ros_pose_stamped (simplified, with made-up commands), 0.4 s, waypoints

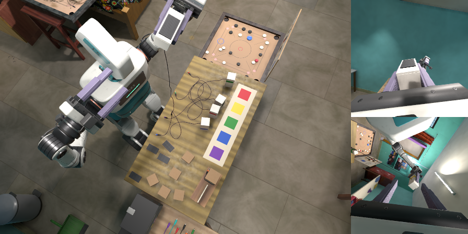R 331 -103 776, 0 100 1, -33 0 95, 83. L 374 93 832, 29 -96 0, -90 -27 34, 49. Base. Camera 719 -214 1416, -26 20 -95, 77 64 -7
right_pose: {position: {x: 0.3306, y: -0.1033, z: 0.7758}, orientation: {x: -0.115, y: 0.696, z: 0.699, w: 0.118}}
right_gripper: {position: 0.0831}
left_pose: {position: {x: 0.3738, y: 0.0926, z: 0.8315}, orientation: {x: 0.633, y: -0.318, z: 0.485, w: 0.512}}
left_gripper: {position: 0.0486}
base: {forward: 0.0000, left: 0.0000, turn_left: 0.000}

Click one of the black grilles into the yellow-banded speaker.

right_pose: {position: {x: 0.3306, y: -0.1030, z: 0.7754}, orientation: {x: -0.144, y: 0.691, z: 0.693, w: 0.147}}
left_pose: {position: {x: 0.3739, y: 0.0930, z: 0.8345}, orientation: {x: 0.633, y: -0.315, z: 0.488, w: 0.511}}
left_gripper: {position: 0.0386}
